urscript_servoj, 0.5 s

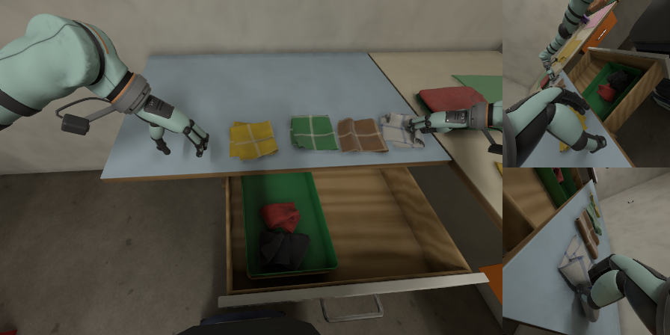R joints 59 65 -10 31 135 -97 -85, 624 -546 139, 44 -1 -90, 30 95 13, 1, tips 14 37 100, 17 49 103, 4 52 103. L joints 85 62 -51 106 135 -84 -11, 498 97 250, 0 0 -100, 9 100 0, 51, tips 13 -8 104, 17 -71 105, 4 -71 105. Torso joints 127. Base. Head -5 38. Camera 227 -8 566, 57 -7 -82, -8 -100 2
servoj([1.0227, 1.1267, -0.1721, 0.5399, 2.3475, -1.7002, -1.4807]) # right
rq_move(251) # right
set_thumb([0.014, 0.037, 0.100]) # right
set_index([0.017, 0.049, 0.103]) # right
set_middle([0.004, 0.052, 0.103]) # right
servoj([1.4832, 1.0866, -0.8975, 1.8453, 2.3506, -1.4679, -0.1957]) # left
rq_move(95) # left
set_thumb([0.013, -0.008, 0.104]) # left
set_index([0.017, -0.071, 0.105]) # left
set_middle([0.004, -0.071, 0.105]) # left
set_torso([0.127])
set_base([0.000, 0.000, 0.0000])
set_head([-0.0870, 0.6644])

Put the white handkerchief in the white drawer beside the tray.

servoj([1.0306, 1.1175, -0.1716, 0.5268, 2.3479, -1.7022, -1.4826]) # right
rq_move(255) # right
set_thumb([0.014, 0.036, 0.101]) # right
set_index([0.018, 0.045, 0.103]) # right
set_middle([0.004, 0.049, 0.103]) # right
servoj([1.4838, 1.0850, -0.8982, 1.8428, 2.3510, -1.4689, -0.1959]) # left
rq_move(94) # left
set_thumb([0.013, -0.007, 0.104]) # left
set_base([0.000, 0.000, 0.0001])
